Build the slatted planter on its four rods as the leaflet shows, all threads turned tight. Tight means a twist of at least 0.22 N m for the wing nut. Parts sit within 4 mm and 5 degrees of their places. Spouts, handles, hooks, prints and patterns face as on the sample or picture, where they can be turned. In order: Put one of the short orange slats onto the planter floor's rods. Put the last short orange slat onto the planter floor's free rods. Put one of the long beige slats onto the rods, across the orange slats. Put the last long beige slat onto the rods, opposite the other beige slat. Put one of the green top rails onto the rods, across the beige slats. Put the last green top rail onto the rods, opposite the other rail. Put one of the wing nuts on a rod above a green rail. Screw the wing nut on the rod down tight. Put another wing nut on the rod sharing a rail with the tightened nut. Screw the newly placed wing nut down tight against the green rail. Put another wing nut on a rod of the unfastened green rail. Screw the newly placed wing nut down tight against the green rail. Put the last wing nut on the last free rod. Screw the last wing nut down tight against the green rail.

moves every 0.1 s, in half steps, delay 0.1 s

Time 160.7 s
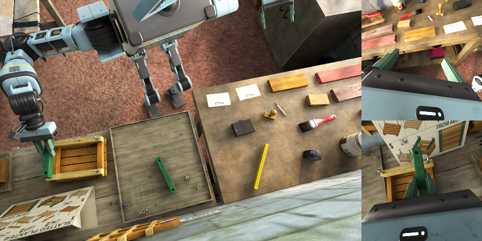C570 R385699287509572432401500487021e351678394 L625691441525558422408538499110e569716514

R484506494
R474512488
R469516484499498498500
R474520488
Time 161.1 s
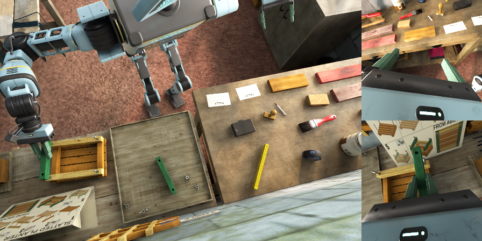C570 R381701285509573432401500487021e350678394 L625691441525558422408538499110e569716514

R483520492e501506502
R493518497e501506502
R497516499e501504502
R498520501e501502502
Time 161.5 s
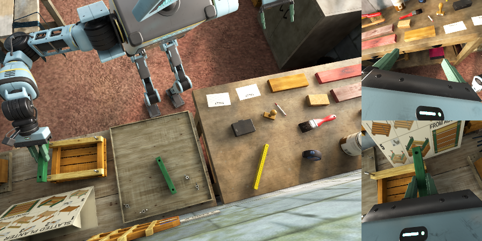C570 R378703283510572431401500486021e351678394 L625691441525558422408538499110e569716514

R498522501e500502504
Re500502504
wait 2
R498518501
R498514501
R499508498
R499502498
R498504497
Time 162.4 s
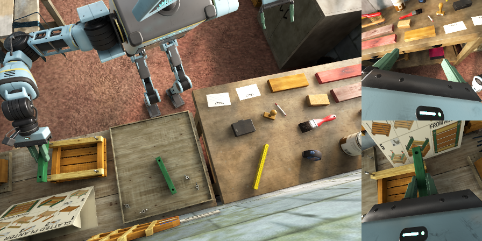C570 R378703283510572431401500486021e351678394 L625691441525558422408538499110e569716514

R500506496
R501512497
R502516499
R502520499
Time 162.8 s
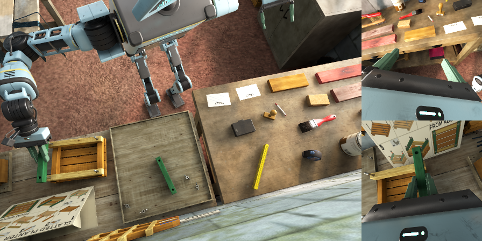C570 R378703283510572431401500486021e350678394 L625691441525558422408538499110e569716514

R502522499
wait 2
R501518497e501508502
R500514500e503510501
R500506500
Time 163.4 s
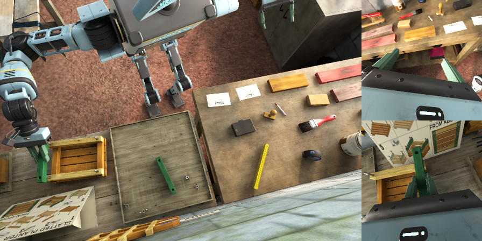C570 R378703283510572431401500486021e351678393 L625691441525558422408538499110e569716514

R499502503
R500502507
R500506507
R500510504
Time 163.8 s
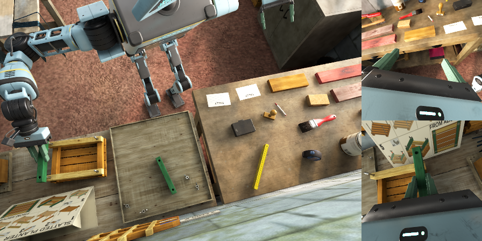C570 R378703284510572431401500486021e351679394 L625691441525558422408538499110e569716514

R501516502
R499518503
R498520501500500500500
R498520501
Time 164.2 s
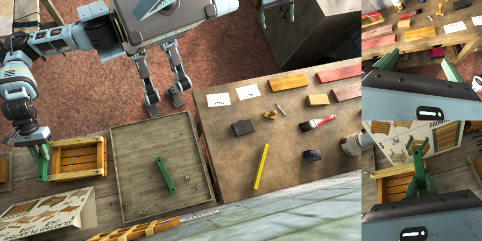C570 R378703284510573432401500485021e351678394 L625691441525558422408538499110e569716514

hold
hold
R498516501
R498510501
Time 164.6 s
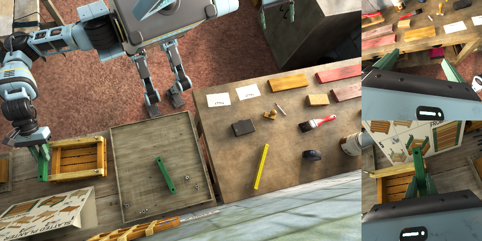C570 R378704284510573433401500485021e351678394 L625691441525558422408538499110e569716514

R500504500
R500500500
R502500499
R502504496
R502510496
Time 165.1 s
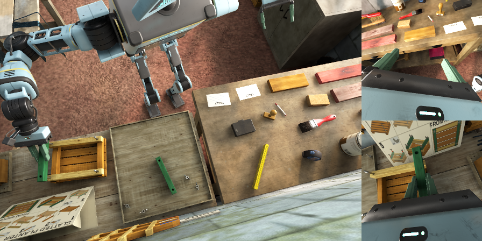C570 R378704284510573432401500486021e351678394 L625691441525558422408538499110e569716514

R502514499
R499514498
R499508498
hold
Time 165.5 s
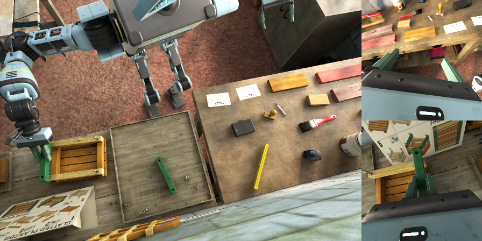C570 R378706284510573432401500486021e351678394 L625691441525558422408538499110e569716514

hold
hold
R499506498
R499512498e501508502
R500518500e501508502
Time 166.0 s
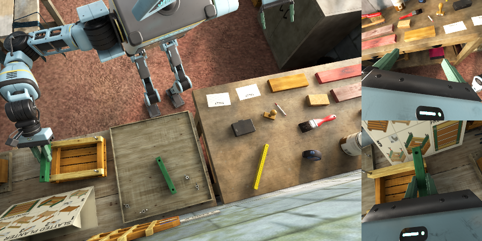C570 R378707284510573432401500486021e351678394 L625691441525558422408538499110e569716514

R500522500e500506504
R500522500
R500518500
R500514500
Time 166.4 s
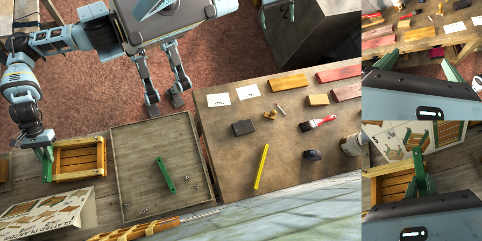C570 R378711284510573432401500486021e351679395 L625691441525558422408538499110e569716514

R500508500
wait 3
R500504500
R500502500502500499514
R500500500
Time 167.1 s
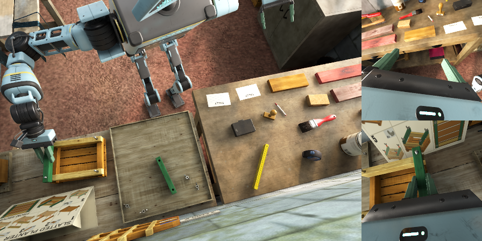C570 R378712284510572431401500486021e351679395 L625691441525558422408538499110e569716514

hold
hold
R502498499
R502492499
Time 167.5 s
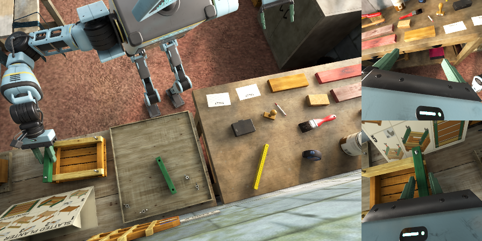C570 R378712284510572432401500486035e351679395 L625691441525558422408538499110e569716514

R504482500
R517470501500500500503
R532462501501498502500e501498483
R551460498503496501500
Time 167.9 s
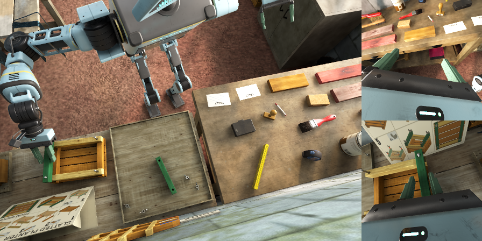C570 R380708284510572432401500486038e351678394 L625691441525558422408538499110e569716514

R576458497
R596468498503496501500
R606476499503494501500e506478439
R606486499503492501500e510476434
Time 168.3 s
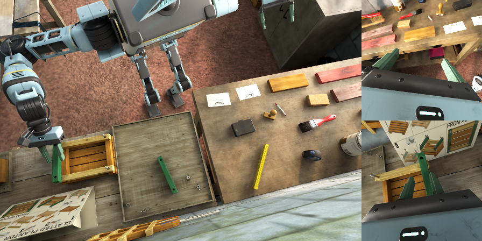C570 R395700284511574433401500483038e351675386 L625691441525558422408538499110e569716514

R605492498504492500500e514474429
R607496496504490500500
R608498495502488499500
R607506496503488501500
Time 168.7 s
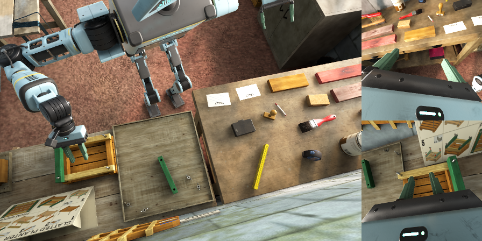C570 R418697283515575436403500477038e354669371 L625691441525558422408538499110e569716514

R608510495501488502500
R607514494500488500500
R604518493502486499500
R603522491503488501500
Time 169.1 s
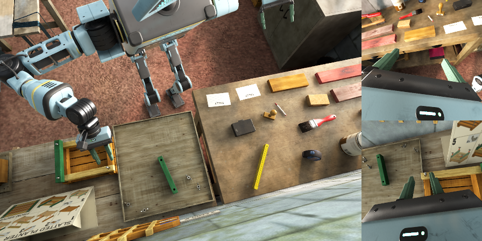C570 R442699283520576438405500469038e363661353 L625691441525558422408538499110e569716514

R603524491503490501500e570470423
R603526491503490501500e574472427
R603526491503492501500e584476430
R600530494503494501500
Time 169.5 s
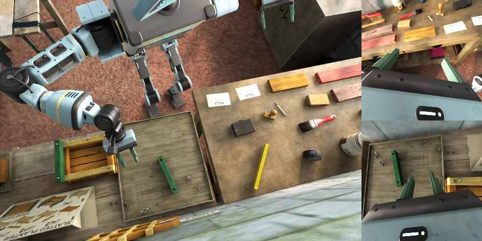C570 R465705281525578442408500461038e378654337 L625691441525558422408538499110e569716514

R597530493503494501500
R584528494503494501500
R566524496
R544518498500498500500
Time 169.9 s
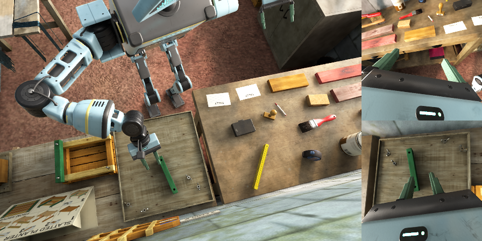C570 R485711280526579445410500457038e396653325 L625691441525558422408538499110e569716514

R525512498500498500500e524498489
R511506498
hold
hold
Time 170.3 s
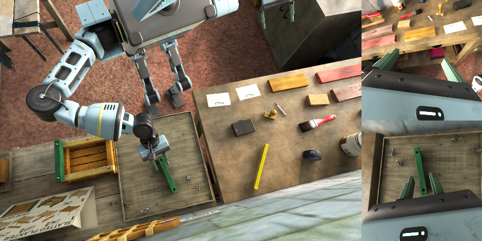C570 R492714279527579445410500456038e403653322 L625691441525558422408538499110e569716514

hold
hold
R503504498
R507510493497500499500
R510516486493502497500
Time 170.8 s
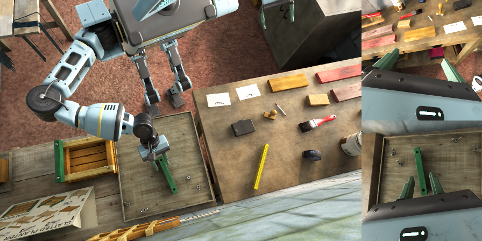C570 R492714279527579445410500456038e403653322 L625691441525558422408538499110e569716514

R511522484491502496500
R514524484490502495500
R514524484490502495500
R510518486493502497500
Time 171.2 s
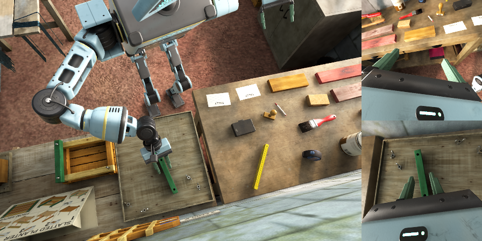C570 R495719276528575440410500457038e406657320 L625691441525558422408538499110e569716514

R506512491496502498500
R504506495
hold
hold
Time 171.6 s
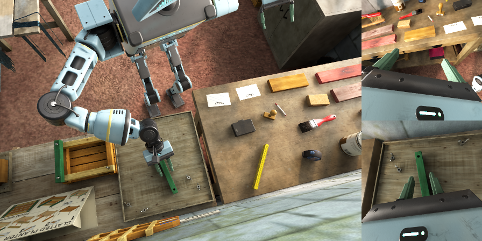C570 R497722274529572437409500458038e407659320 L625691441525558422408538499110e569716514

hold
R500504500
R501508497
R501516494
R503524493e510506496
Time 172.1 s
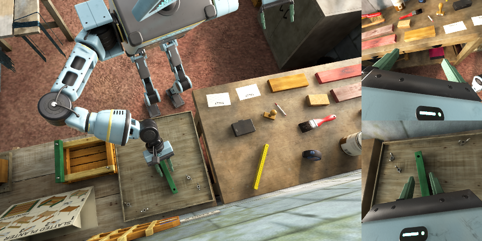C570 R497723274529572437409500458038e408660320 L625691441525558422408538499110e569716514

R503528493e514508496
R505526492
R503520493
R501514497
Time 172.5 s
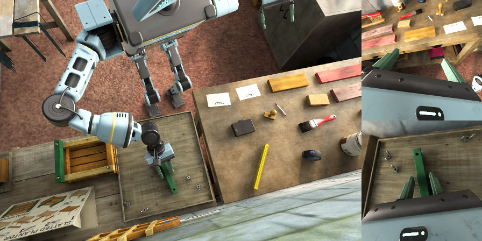C570 R498728272529572437409500458038e410662319 L625691441525558422408538499110e569716514

hold
hold
R500500500497500499462
hold
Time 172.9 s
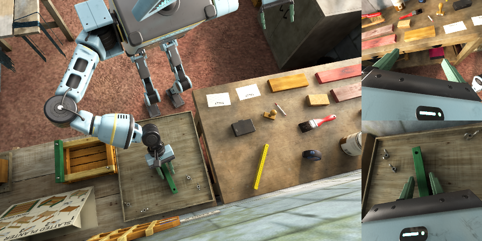C570 R498730272529572438409500458038e410663319 L625691441525558422408538499110e569716514

R500500500500500500500
hold
hold
hold
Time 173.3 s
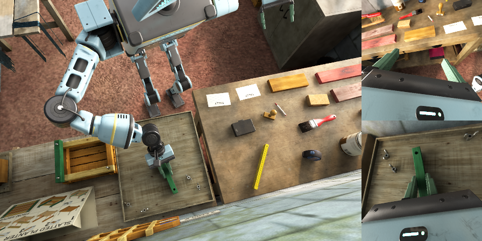C570 R498730272529572437409500458021e410663319 L625691441525558422408538499110e569716514

R500492500
R498480501
R492466503
R482456505500502500500
R463450509500506500500e464470514
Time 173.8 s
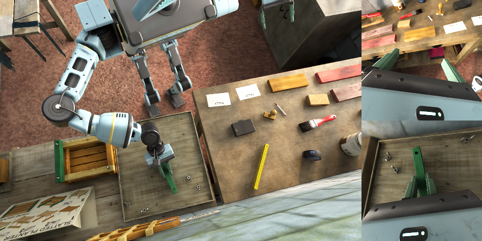C570 R497726272529572437409500458021e409661319 L625691441525558422408538499110e569716514

R446446515500510500500
R428454522501512502500
R414464526503514501500
R406470527502516499500
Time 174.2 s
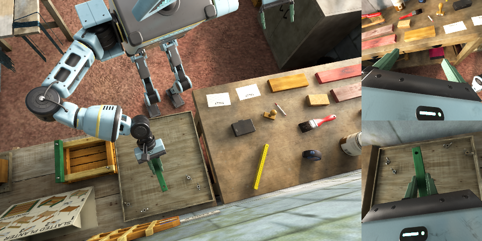C570 R486715275525572435407500464021e398656323 L625691441525558422408538499110e569716514

R405474529500516500500
R403476530501516502500e424500555 Le500502500
R404476532501514502500e426502563
R404476532500512500500
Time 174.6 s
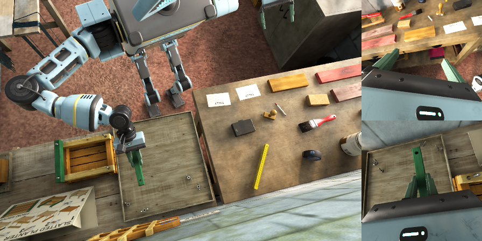C570 R465709281517573433403500475021e381656334 L625691441525558422408538499110e569716514

R403476533500510500500
R407476533501508502500
R412476532501506502500
R426478528500504500500
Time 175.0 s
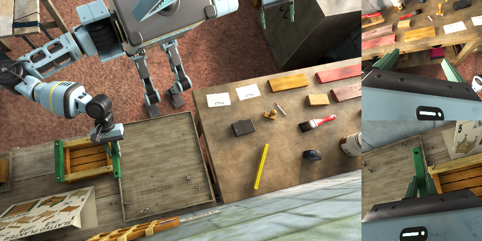C570 R444704288512573433402500482021e364661351 L625691441525558422408538499110e569716514

R441482523500504500500
R460486516
R477492508
R489496502
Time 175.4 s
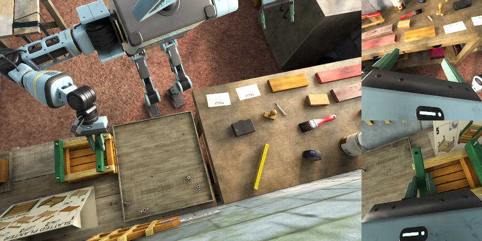C570 R431700293510573432401500485021e356666365 L625691441525558422408538499110e569716514

hold
hold
hold
hold
R506500501500498500500
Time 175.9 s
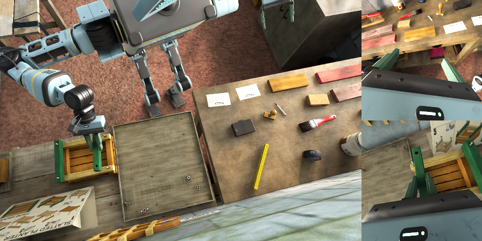C570 R429699293510573432401500485021e356666367 L625691441525558422408538499110e569716514

R513500501500494500500
R519504500500492500500
R521506499500492500500
R514510500500494500500
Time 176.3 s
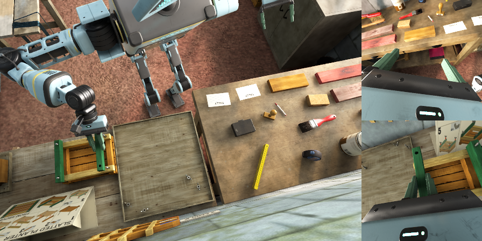C570 R432700294513573433402500481021e356666366 L625691441525558422408538499110e569716514

R507514500500496500500
R503516501
R500512500
R500510500
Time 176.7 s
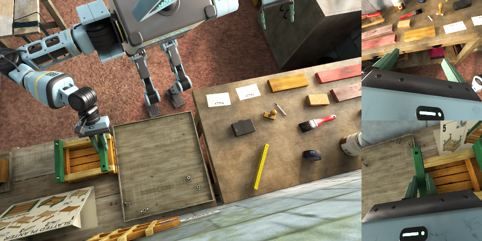C570 R434702293515573433402500478021e356666365 L625691441525558422408538499110e569716514

R498510501
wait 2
R498506501
R498502501
R497496499
R499490498
R501492497
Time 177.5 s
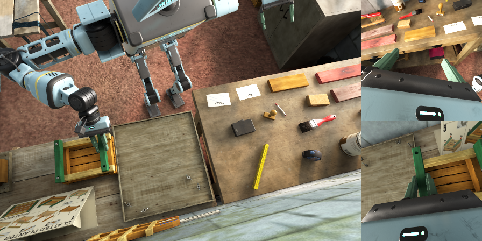C570 R434702293515573433402500478021e356666365 L625691441525558422408538499110e569716514

R501500497
R501508497
R499512498
R500510500
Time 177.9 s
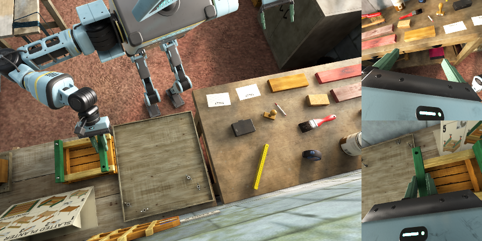C570 R434702293515573433402500478021e357665364 L625691441525558422408538499110e569716514

R498510501
hold
hold
R497504499
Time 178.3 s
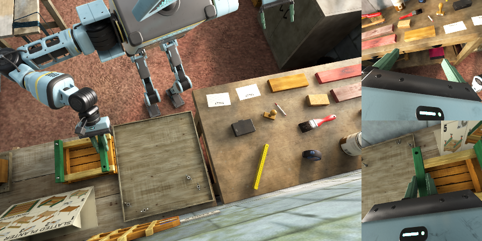C570 R434703293515573433403500478021e357665364 L625691441525558422408538499110e569716514

R497498499
R498492501
R498488504
R497492507
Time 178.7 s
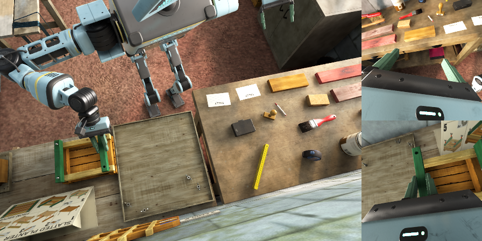C570 R434702293515573434402500478021e357665364 L625691441525558422408538499110e569716514

R499500506
R500508504
R501512502
R500510500
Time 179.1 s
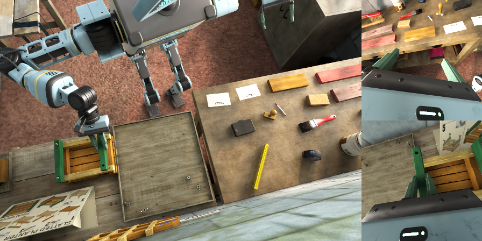C570 R433702294515573433402500478021e356666365 L625691441525558422408538499110e569716514

R500512500
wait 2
R500506500
R500502500
R502496499
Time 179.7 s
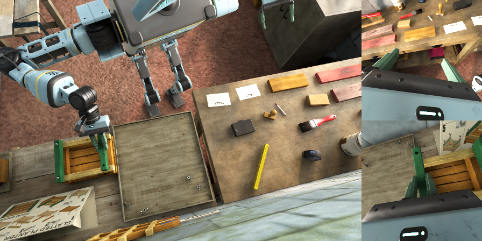C570 R434702294515572432402500478021e356666366 L625691441525558422408538499110e569716514

R502492499
R503494498
R503500498
R503508498
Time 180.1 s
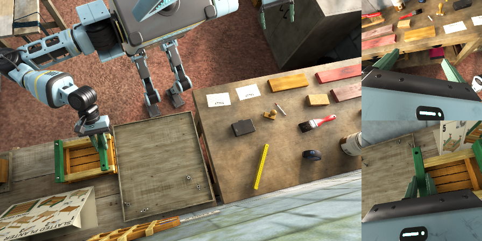C570 R434701294515573433402500478021e356665365 L625691441525558422408538499110e569716514

R502512499
R500510500
R499508503
hold
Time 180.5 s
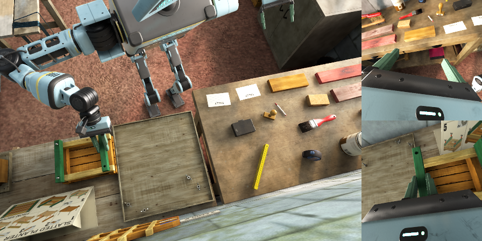C570 R434703293515573433402500478021e357665364 L625691441525558422408538499110e569716514

hold
hold
R498506501
R498512501
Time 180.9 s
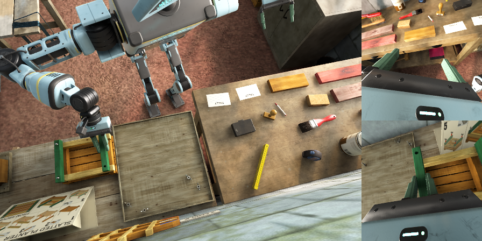C570 R434704294515573433402500478021e357665364 L625691441525558422408538499110e569716514

R498518501
R498522501
R499522503
R499520503
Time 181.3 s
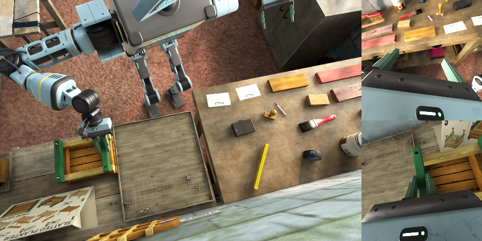C570 R434708294515573433402500478021e357665364 L625691441525558422408538499110e569716514

R500512500
R498506501
hold
hold
hold
